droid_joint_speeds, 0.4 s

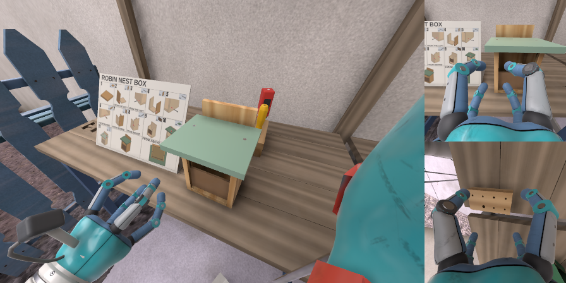R joints -64 24 27 133 -124 89 -89, -26 -432 955, -9 23 -97, -36 -91 -19, 108, tips 0 -61 123, 61 0 123, 0 61 123, -60 0 123. L joints 20 25 -70 98 -114 -11 -83, 336 -70 1019, 43 -90 0, -64 -30 71, 46, tips 0 30 123, 30 0 123, 0 -29 123, -29 0 123. Torso joints 643. Base. Head -42 38. Camera 139 -57 1250, 59 -53 -62, -67 -74 0

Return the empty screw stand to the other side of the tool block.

[-0.03, -0.17, -0.06, 0.02, -0.14, -0.01, -0.09, 0.14, 0.000, 0.000, 0.000, 0.000, 0.000, 0.000, 0.000, 0.000, 0.000, 0.000, 0.000, 0.000, 0.00, 0.00, 0.00, 0.00, 0.00, 0.00, 0.00, 0.64, 0.000, 0.000, 0.000, 0.000, 0.000, 0.000, 0.000, 0.000, 0.000, 0.000, 0.000, 0.000, 0.001, 0.000, 0.000, 0.000, 0.00, 0.00]
